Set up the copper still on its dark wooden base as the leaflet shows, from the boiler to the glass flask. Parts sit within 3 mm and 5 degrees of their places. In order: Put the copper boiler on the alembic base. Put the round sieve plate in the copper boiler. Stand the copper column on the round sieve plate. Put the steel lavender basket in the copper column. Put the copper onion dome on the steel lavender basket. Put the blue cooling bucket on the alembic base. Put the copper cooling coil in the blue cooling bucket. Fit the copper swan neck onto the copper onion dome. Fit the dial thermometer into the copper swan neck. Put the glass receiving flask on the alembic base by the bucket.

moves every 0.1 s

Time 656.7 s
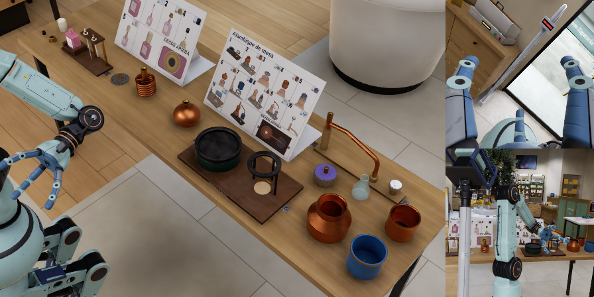C548 R377751440451507413414483547142t500418647i571541647m429541647e339693497

hold
R500498500
R500493500e500493498
R499486499e501484497
R499481499e501478496
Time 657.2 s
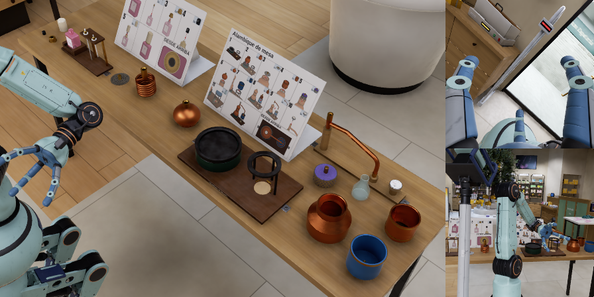C548 R377746440451507413414483547142t500418647i571541647m429541647e338690497

R500476500e499477496
R501473500e497478496
R500477500e498479497
R500482500e501480497
R501482500e502480498
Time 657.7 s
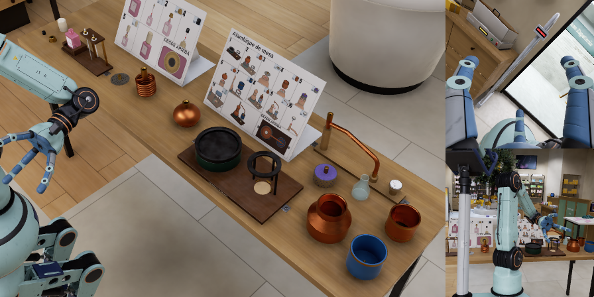C548 R377734440451507413413483547142t500418647i571541647m429541647e337678495

R501481501e501480498
R500480501e500480498
R500480500e500480499
R500479500e499480499
R500480500e499480499
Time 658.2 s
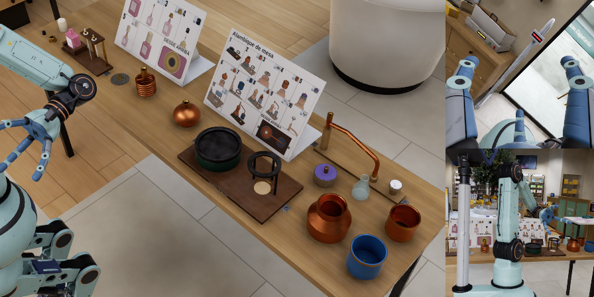C548 R377724440451507413413483547142t500418647i571541647m429541647e338667494

R500480500e500480499
R500479500e500480499
R501482500e502480499
R500488500e505482500
Re504490500
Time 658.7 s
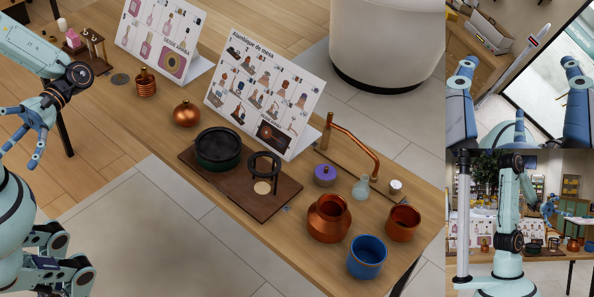C548 R377714440451506413414483547142t500418647i571541647m429541647e338657494

hold
hold
hold
hold
R508501503504501498500t500504500i496498500m504498500
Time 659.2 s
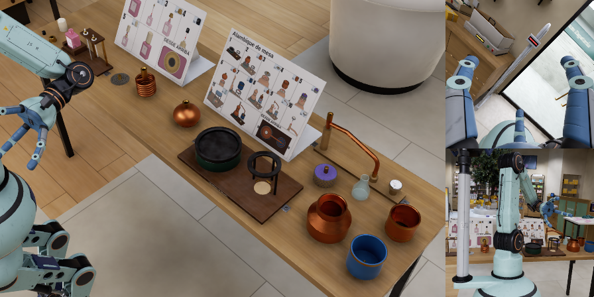C548 R377714440451507413414483547142t500418647i571541647m429541647e339656494

R516504505508502495500t500512500i490494500m510494500
R526514507512503493500i490494500m510494500
R534525509516503491500t500509499i491495499m509495499
R540531510519504489500t500506500i497498500m503498500
R541532511519504488500t500506500i496498500m504498500
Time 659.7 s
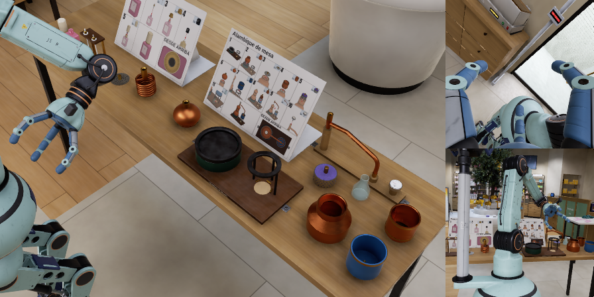C548 R392725444449534421414484549118t500433647i558533647m442533647e349658494

R540530511518503488500t500498501i495497501m505497501
R542530512518503487500t500507502i481489501m519489501
R543529512517503486500t500502500i499499500m501499500
R544529512516503486500i502501499m498501499
R544527512514502487500i508505499m492505499
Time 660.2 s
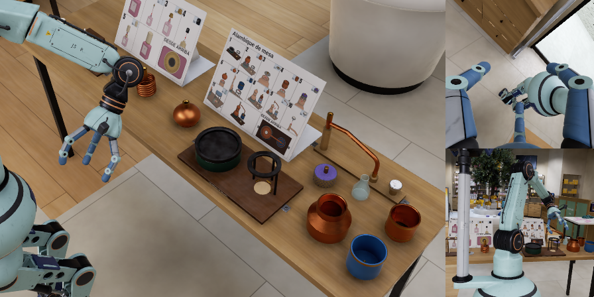C548 R415742451456567441414488550104t500437647i551529648m449529648e364662493

R544527513514502487500t500500499
R541525512513502487500
R537522510512502488500
R528517508509501491500
R519512506506501493500
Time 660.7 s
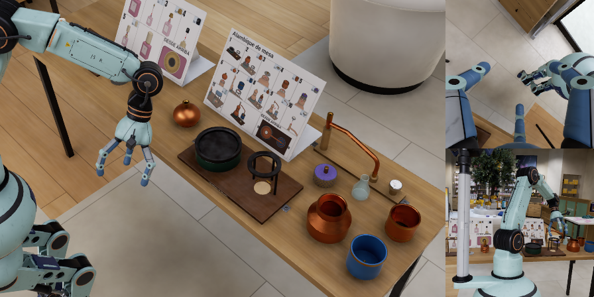C548 R437756458470587460415495552110t500437646i555532647m445532647e375668491

R509506503
R503501501502500498500
hold
R499500500500500500500
hold
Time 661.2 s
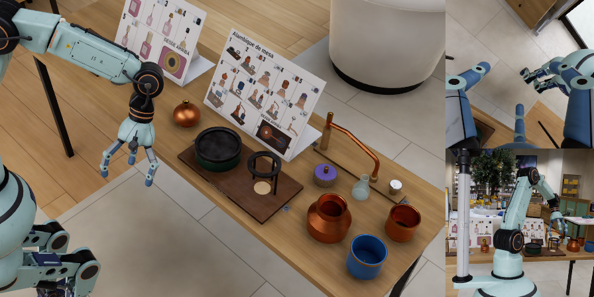C548 R439757459472588462415496552110t500437646i555532647m445532647e375668490

R500500500 B502498500
B505494501
B508490502
B512485502
B516482502
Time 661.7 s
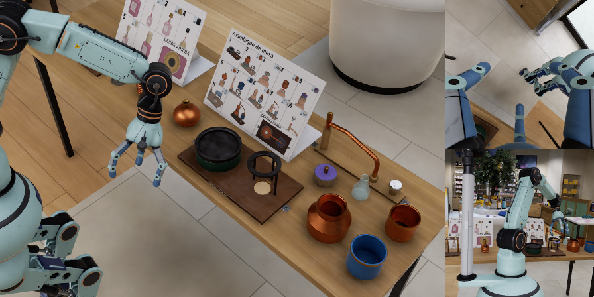C548 R445757458473588462415496552110t500437646i555532647m445532647e381668490

B519478503
B521475504
B523472504
B526469505
B528467505
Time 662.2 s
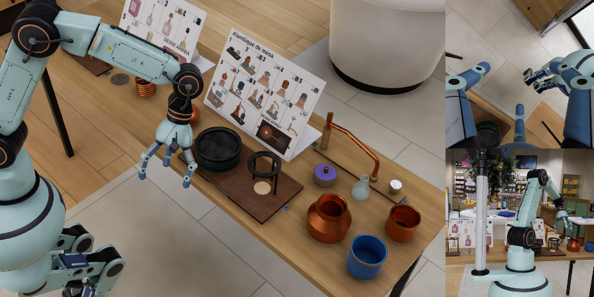C548 R465757457473588461414496551110t500437646i555532647m445532647e399668487

B530465505
B531464505
B532463505
B531463505
B532462506
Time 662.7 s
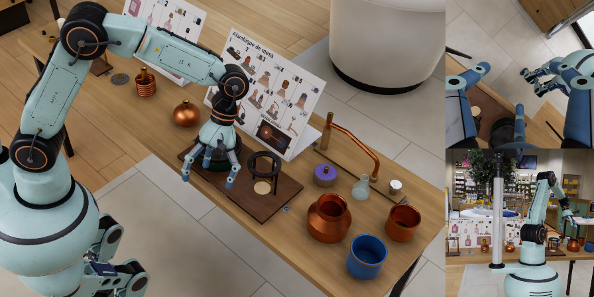C548 R492757455474588461413496549110t500437646i555532647m445532647e425668485

B531463506
B530464505
B529466505
B527468505
B526470505
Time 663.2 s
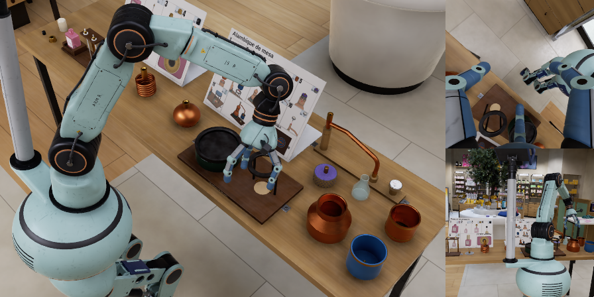C548 R517757455475588460412496547110t500437646i555532647m445532647e450668483

B524472504
B521475503
B518479503
B514483503
B511486502
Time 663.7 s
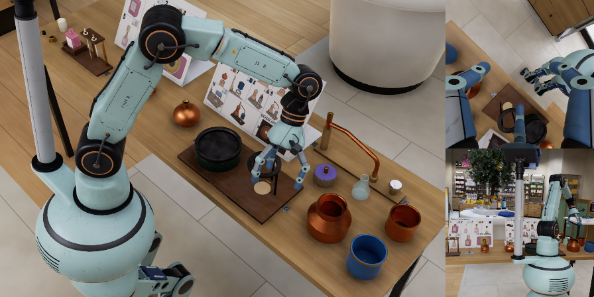C548 R532757455475588460411496546110t500437646i555532647m445532647e467668482

B508490501
B505494501
hold
hold
hold
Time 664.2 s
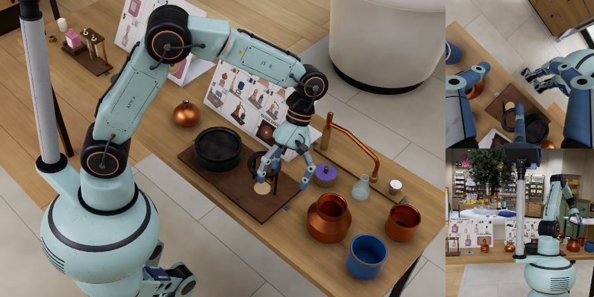C548 R536757454475588460411496546110t500437646i555532647m445532647e470668481

hold
hold
R512499503503501497500
R524501506506502493500
R531516508508502491500
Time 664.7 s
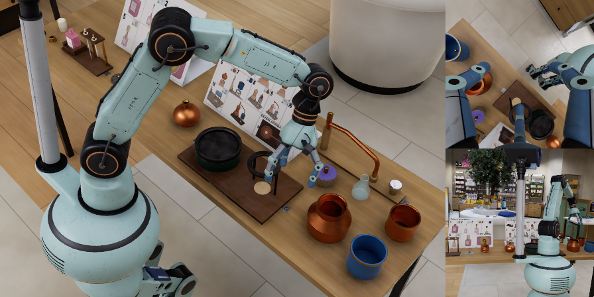C548 R543758456481592466412499547110t500437646i555532647m445532647e472669481

R534533509508503490500
R537541509509504489500
R539542510509504488500
R539542510509505488500
R538542510509505488500
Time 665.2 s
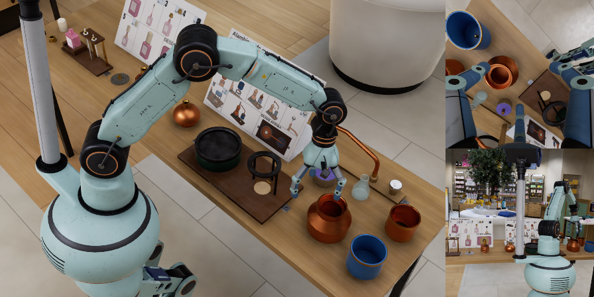C548 R563780462497598482417507555110t500437646i555532647m445532647e486679479

R535541509508505488500
R532539508507505489500
R523531506505504492500
R515521504503503494500
R507511502
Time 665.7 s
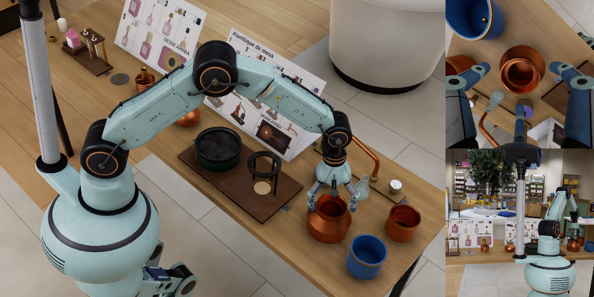C548 R576797466509599490423514562110t500437646i555532647m445532647e496689477

hold
R500500500
hold
hold
R500505501501500500500
R501511501
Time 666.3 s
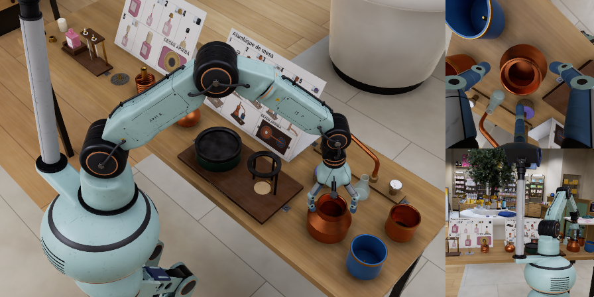C548 R577798466510599491423514562110t500437646i555532647m445532647e496689477

R501515501
R500517501
R500516501
R500513500
R500508500
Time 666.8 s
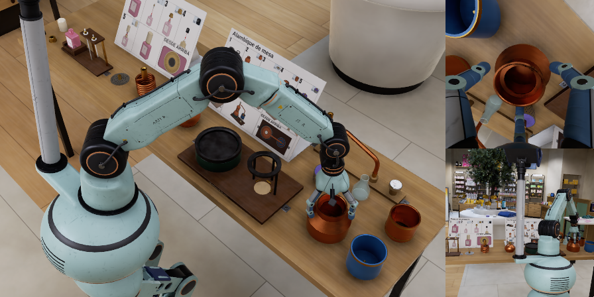C548 R577807466510599491423513562110t500437646i555532647m445532647e499693477

hold
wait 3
Rt500507500i497498500m503498500
hold
Ri497498500m503498500
Rt500501500i496498500m504498500
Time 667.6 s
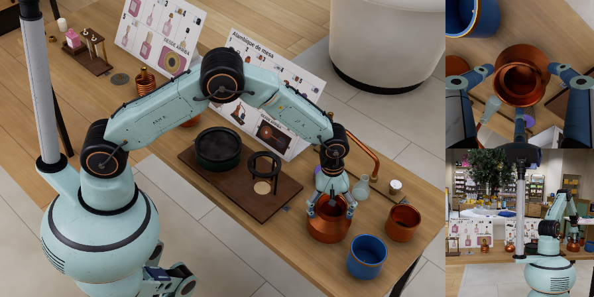C548 R577807466510599491423513562102t500444646i552530647m448530647e499694477

Ri496498500
Rt500495500i496498500m504498500
Rt500496500i496498500m504498500
Ri496498500m504498500
Ri496498500m504498500
Ri496497500m504497500
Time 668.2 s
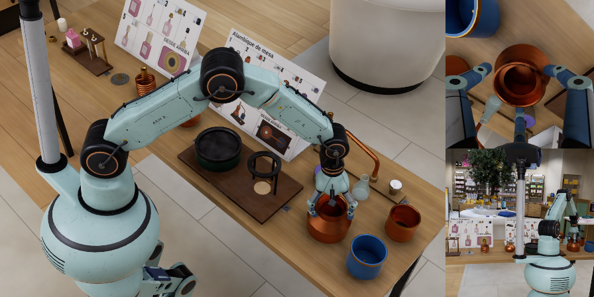C548 R577807466510599491423513562094t500440647i545527647m454527647e499694477

Ri496497500m504497500
Ri496497500m504497500
Ri496498500m500500499
Rt500506500m503498499
Rt500515500i487493498m513492498
Rt500523498i476486494m525486495
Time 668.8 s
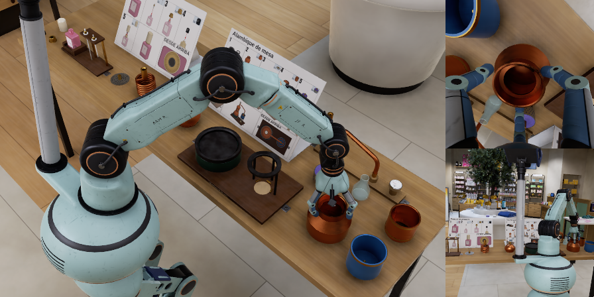C548 R577807466510599491423513562084t500446647i541523647m458524646e499694477

Rt500525496i468482489m532482490
Rm532483490
R500495500
R499488500
R497477502
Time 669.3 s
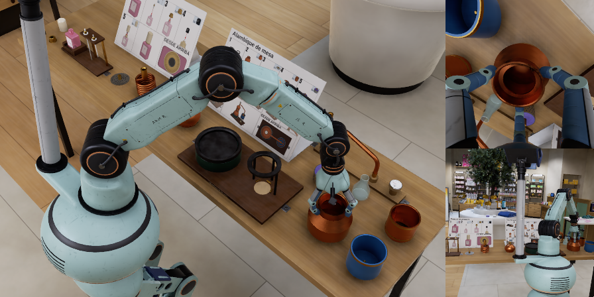C548 R577804466510599491423513562080t500449646i540522647m459523646e499692477

R493466505500499500500
R491454508500497500500
R488446510500497500500
R484445513500496500500
R479449517500495500500
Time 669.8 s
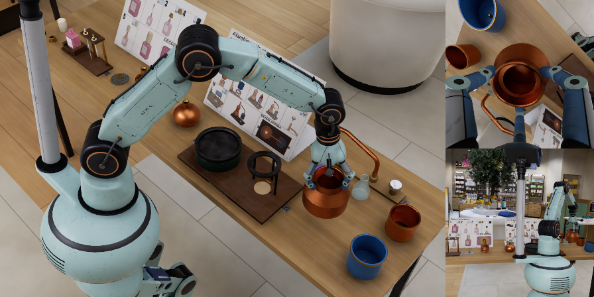C548 R570778472511599492420514558080t500449646i540522647m459523646e486679479

R472457524500493500500
R464466530500491501500
R459478535500489501500
R457490537501488501500
R456496539501488501500
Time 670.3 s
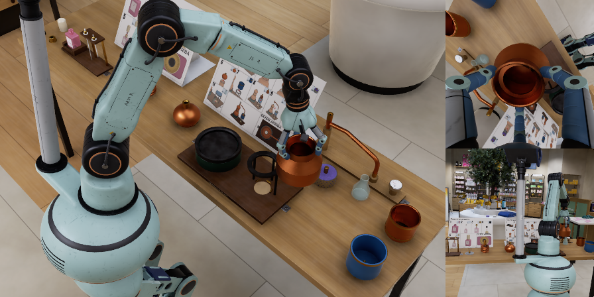C548 R550766489512599494410514542080t500449646i540522646m459523646e466666485

R456498539500489500500i468484489
R456498540500489500500
R458498540501488501500
R458499541501488501500
R459499542500489501500
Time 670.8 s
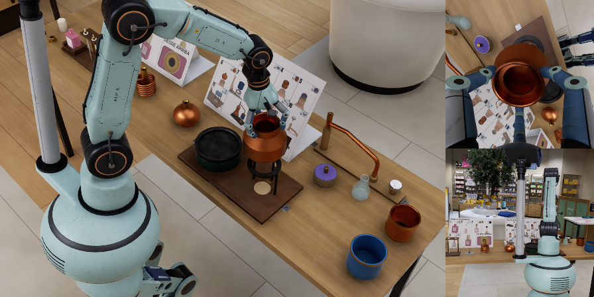C548 R529765509514599497404514524080t500449646i540523646m459523646e448660487

R460499542500489501500
R459500543501488501500
R459507540501488501500
R460517536501489501500
R463527529501490501500
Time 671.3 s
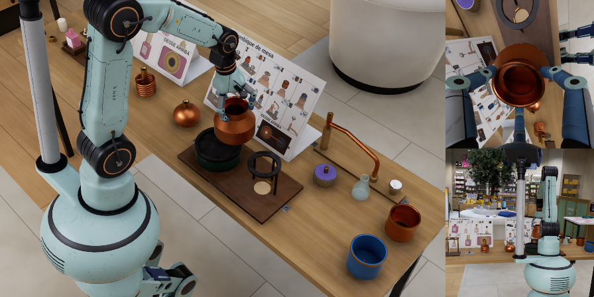C548 R505771532514599500401514501080t500449646i540523646m459523646e441658487

R467535520501492500500
R475535511501494500500
R483527506501496501500
R491517502
R496507501500499500500
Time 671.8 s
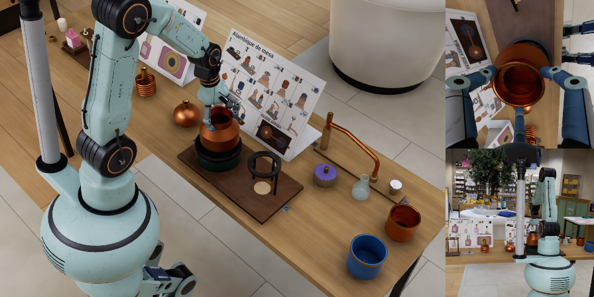C548 R495785537514599501401514493080t500449646i540523646m459523646e444660492

hold
hold
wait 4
R500499499i468484490m532484490
R499501498
R499502497500500501500
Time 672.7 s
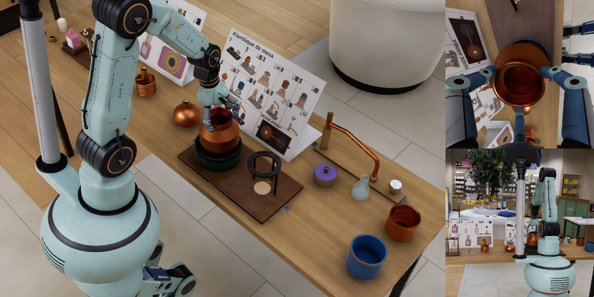C548 R495785537514599501401514493080t500449646i540523647m459523646e444660492

R499502497
R499502498
R499503499
R499503499
R500503500
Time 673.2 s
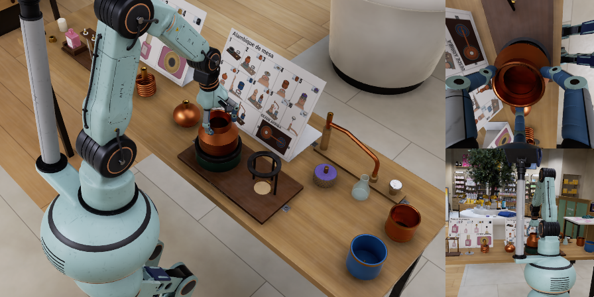C548 R494788536513599501401513493080t500449646i540523647m459524646e445660493

R500504500
R500504500
R499503500
R499503500
R500502500
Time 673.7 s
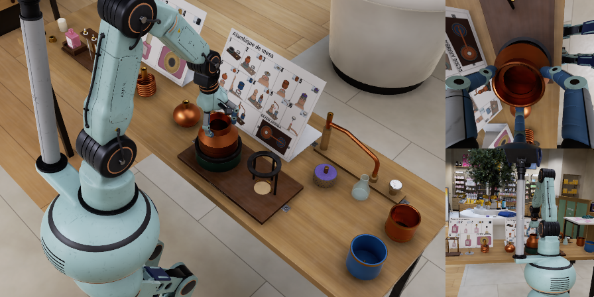C548 R494790536513599501401513492080t500449646i540523646m459524646e447661495

R500498500
hold
R500499500
Ri468485490
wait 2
R500500499t500519497i472487492m528486492
Rt500508499i488494498m512494498
R499500500t500499500i501500500m499500500
Rt500497500i502501500m498501500
